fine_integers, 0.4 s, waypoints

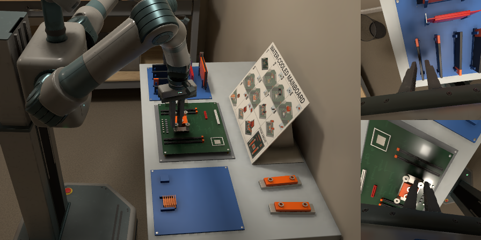R 456 -39 921, 0 0 -100, -93 -38 0, 16. L 403 425 922, 0 0 -100, 11 -99 0, 23. Base. Camera 444 -1229 1863, 2 79 -61, 100 0 4
45581,-3881,92091,26036,-17528,-45,1590,40342,42488,92240,31370,1654,-54,2290,0,0,0

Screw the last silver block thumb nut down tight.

45543,-3822,92121,27634,-14844,-46,3089,40324,42495,92250,31372,1652,-44,2290,-4,7,0
